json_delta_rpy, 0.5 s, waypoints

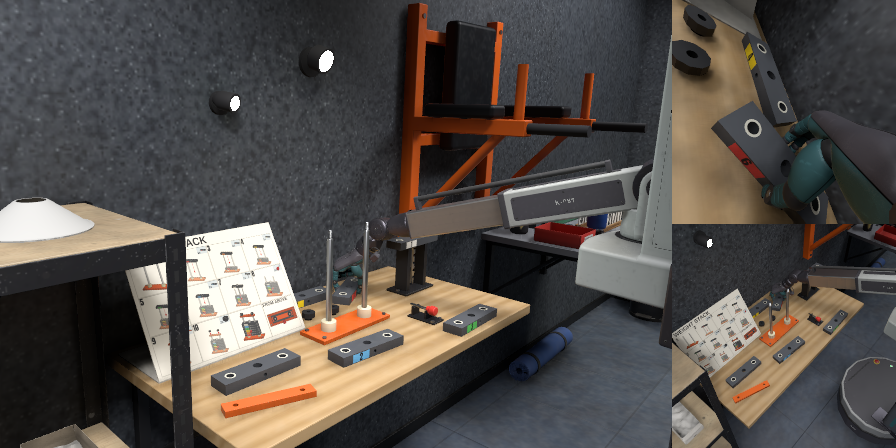R 791 319 17, 10 -14 -98, 72 70 -3, 48, tips 15 9 123, 23 75 123, 6 71 123, -9 31 74, -17 31 65. Base. Camera -484 1373 586, 77 -61 -21, -62 -79 2

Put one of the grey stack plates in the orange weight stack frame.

{"arm": {"position": {"x": 1.5, "y": 1.1, "z": 13.5}, "rotation": {"roll": 0.2, "pitch": -0.2, "yaw": 0.0}, "grip": 0.36, "thumb": {"thumb_x": 2.0, "thumb_y": 34.4, "thumb_z": -9.2}, "index": {"index_x": -1.7, "index_y": -22.1, "index_z": -3.9}, "middle": {"middle_x": 0.1, "middle_y": -21.0, "middle_z": -7.0}, "ring": {"ring_x": 0.2, "ring_y": -2.0, "ring_z": -7.3}, "little": {"little_x": 0.5, "little_y": -0.5, "little_z": -6.8}}, "base": {"forward": 0.0, "left": 0.1, "turn_left": 0.0}}
